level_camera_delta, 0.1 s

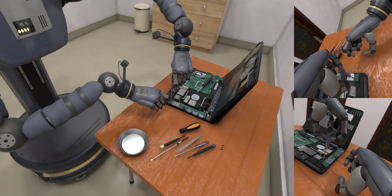R 64 458 467, 46 85 24, 87 -38 -32, 17, tips 17 25 106, 17 69 107, 6 44 74, -10 40 66, -21 40 59. L 124 404 520, -2 100 -4, 3 4 100, 1, tips 19 -34 107, 19 -55 108, 6 -45 63, -10 -43 56, -22 -42 51. Camera 1003, 2 68 74, 100 -3 0

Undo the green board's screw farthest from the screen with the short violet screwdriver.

R500500500500500500501t500500501i500500500m500500500r500500499l500500500 L499500499500541500499t502478487i506522482m500500500r500500500l500500500
